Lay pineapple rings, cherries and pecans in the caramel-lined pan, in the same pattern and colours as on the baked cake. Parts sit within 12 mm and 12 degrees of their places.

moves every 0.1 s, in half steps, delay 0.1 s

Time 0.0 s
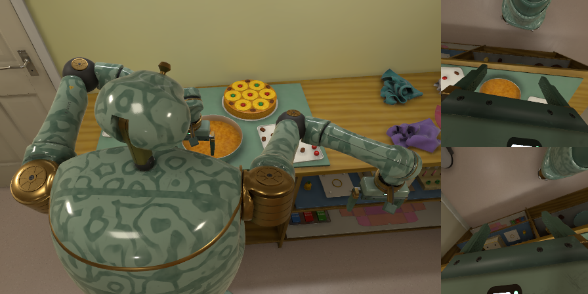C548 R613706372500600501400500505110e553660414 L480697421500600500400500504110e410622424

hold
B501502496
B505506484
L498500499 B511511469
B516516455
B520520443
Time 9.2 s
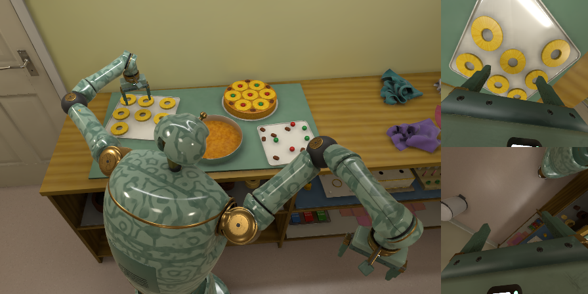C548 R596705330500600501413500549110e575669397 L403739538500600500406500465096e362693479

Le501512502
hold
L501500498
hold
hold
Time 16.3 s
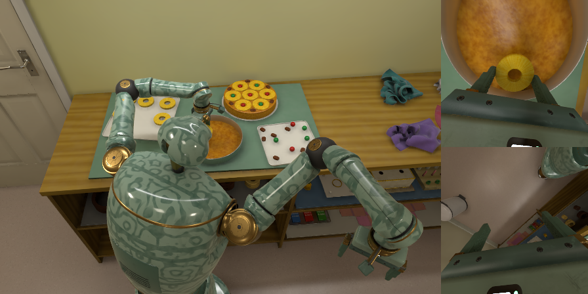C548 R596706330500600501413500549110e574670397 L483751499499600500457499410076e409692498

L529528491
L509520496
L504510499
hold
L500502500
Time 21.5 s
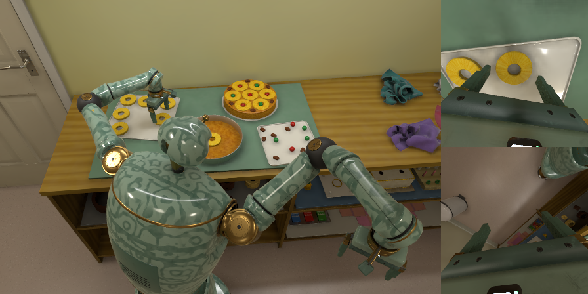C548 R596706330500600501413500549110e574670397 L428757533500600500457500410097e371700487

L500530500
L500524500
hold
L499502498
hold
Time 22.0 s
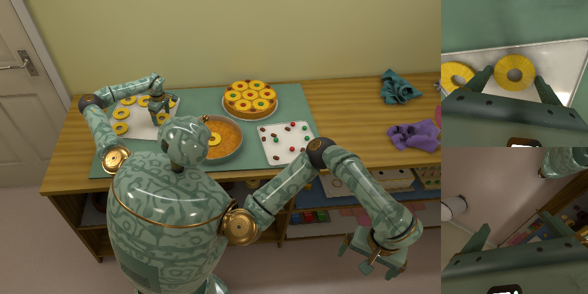C548 R596706330500600501413500549110e574670397 L428763533500600500457500410091e371702488

L500500500500500500484
hold
hold
hold
L500486500
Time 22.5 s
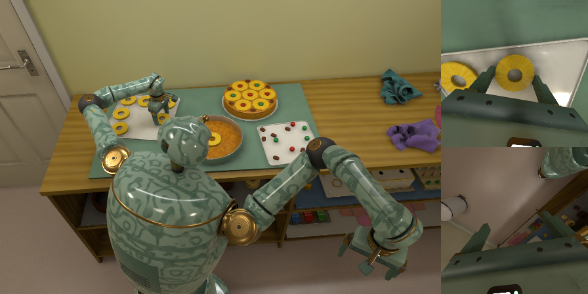C548 R596706330500600501413500549110e574670397 L428763533500600500457500410078e371703488

L501466498
L517450492500498500497
L545444481500494500500
L570452471500492500500e539466517
L587470464500492500500
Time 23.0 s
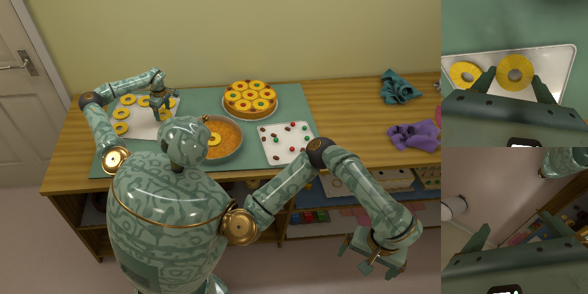C548 R596705330500600501413500549110e574670397 L432754532500600500459500409076e374699489

L594486459500490500500
L597496458500490500500
L597498458500492500500
L597500458501492498500
L596500460501490498500
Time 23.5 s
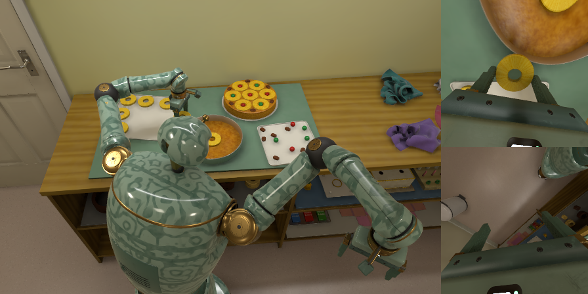C548 R596706330500600501413500549110e574670397 L458750521499600500467500406075e390694495

L596498460499490498500
L598498459499492498500
L596500460501492498500
L596500460500492500500
L596500460501492498500
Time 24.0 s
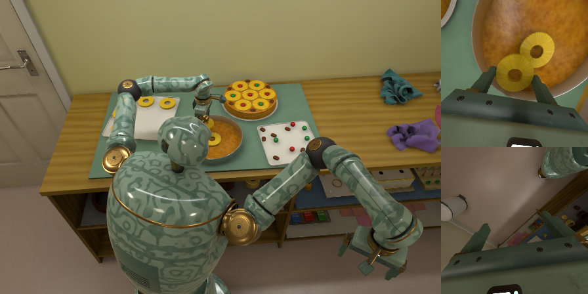C548 R596706330500600501413500549110e574670397 L484750510500600500476500403075e413693499

L594504459501490498500
L589510462501490498500
L571518470501494498500
L540526484
L516524494501498498500
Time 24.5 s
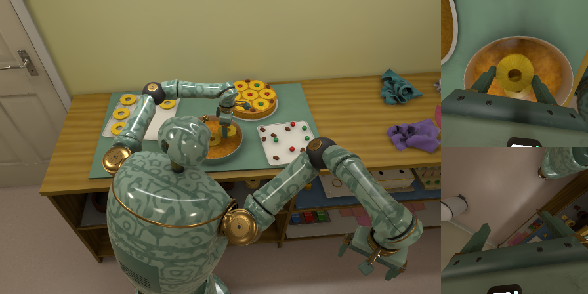C548 R596706330500600501413500549110e574670397 L509752500500600499483499401075e436695496

L502516499
L500506500
hold
hold
hold
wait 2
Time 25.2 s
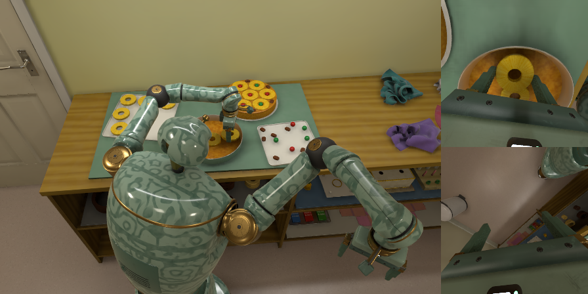C548 R596706330500600501413500549110e574670397 L511756499500600500484500401075e438698496

L502508499
L505516497
L505522497
L502522499502500501500
L500518500
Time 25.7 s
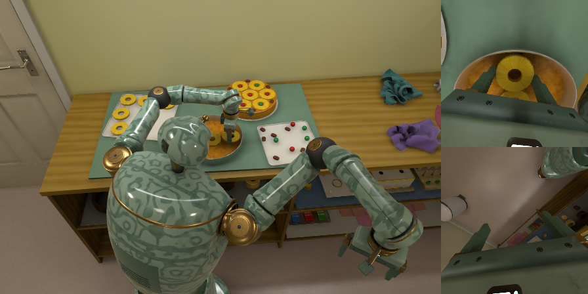C548 R596706330500600501413500549110e574670397 L512760499500600500484500401075e439699496

L498512499500500500512
hold
hold
hold
L501496498
L498478499
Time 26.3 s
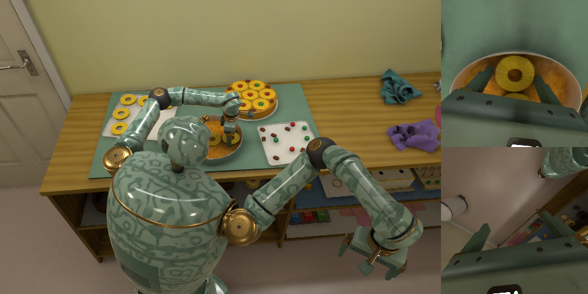C548 R596706330500600501413500549110e574670397 L512762499500600500484500401087e440701496

L493458504500498500509
L471448521500490500500
L447450542500484500500
L426466557500480500500
L419484563499478502500
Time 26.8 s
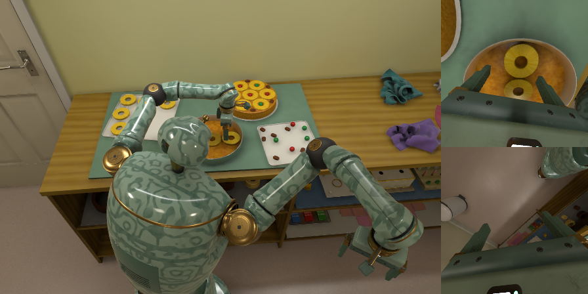C548 R596706330500600501413500549110e574670397 L506752504500600500491500400096e434695496

L416492564499478502500
L416496564500478500500
L416498564500478500500
L416498564502478501500
L416498564501478502500
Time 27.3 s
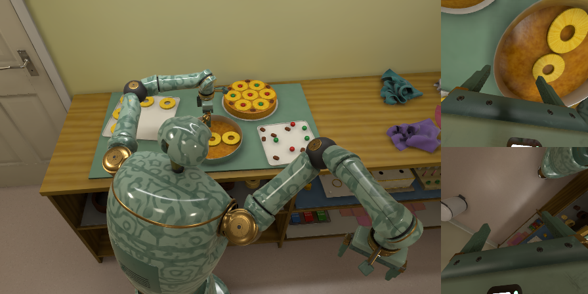C548 R596706330500600501413500549110e574670397 L483750521500600500512500401096e414695499

L416498564499478502500
L418498565500478500500
L418498565502478501500
L416498564502478501500
L416498564500478500500
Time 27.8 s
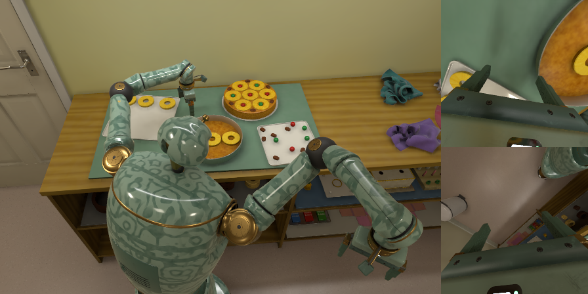C548 R596706330500600501413500549110e574670397 L461750539500600500532500405096e401696498

L416500564499478502500
L416502564501478502500
L421508561502480501500
L429514555502480501500
L453524537502486501500
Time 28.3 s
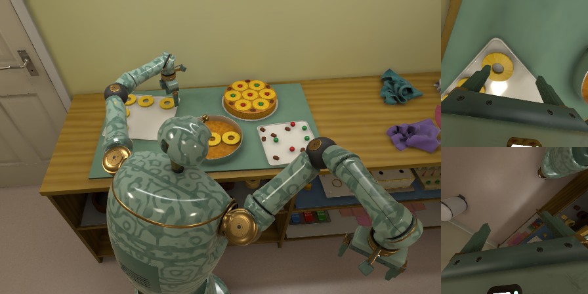C548 R596706330500600501413500549110e574670397 L438751557500600500551499414096e396698497

L479528517501492502500
L494520507
L498510501
L500504500
hold
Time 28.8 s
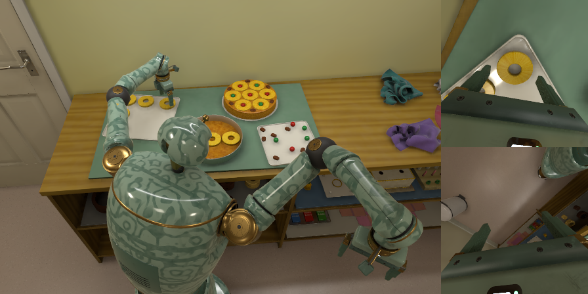C548 R596706330500600501413500549110e574670397 L431756562499600500557500418096e397701498

hold
hold
hold
L501512498501500498494
L501524498
L499528498
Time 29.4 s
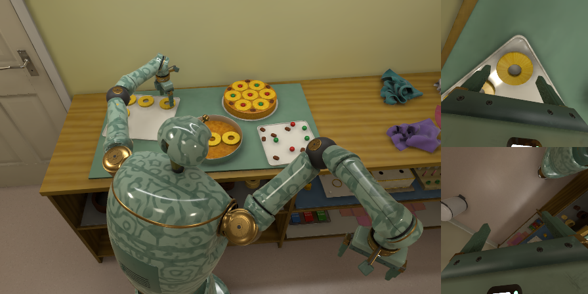C548 R596706330500600501413500549110e574670397 L431758562500600500557500418091e397702498

L501524498
L501514498
hold
hold
L498498499500500500484
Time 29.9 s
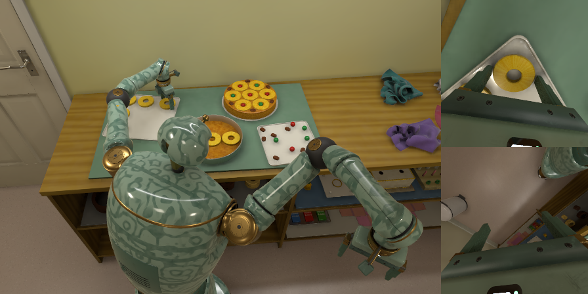C548 R596706330500600501413500549110e574670397 L431763562500600500557500418090e396704499

hold
hold
L501498498
L501494498
L501476498
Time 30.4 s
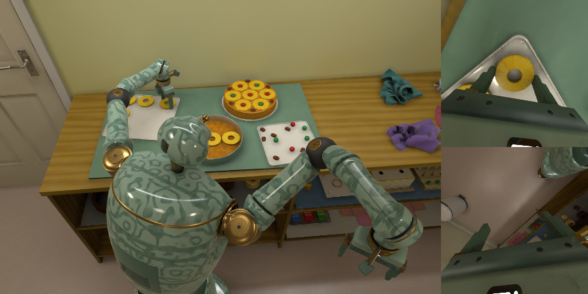C548 R596706330500600501413500549110e574670397 L431763562500600500557500418077e396704499

L505454495500498500497
L529442479500488500500
L556442461500478500500
L576460448500474500500
L587480439500472500500
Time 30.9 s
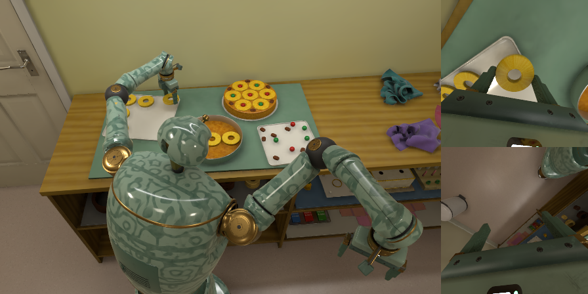C548 R596706330500600501413500549110e574670397 L440751556500600500566500425076e397698498

L590492437500472500500
L592496438500472500500
L592498436499472498500
L590498436499472498500
L590496437500472500500
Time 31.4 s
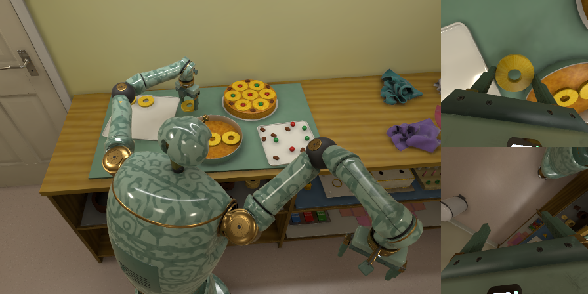C548 R596706330500600501413500549110e574670397 L465749540500600500584500445075e403697499

L592496438500472500500
L592498436501472498500
L590500437501472498500
L585508440500472500500
L579520445500474500500
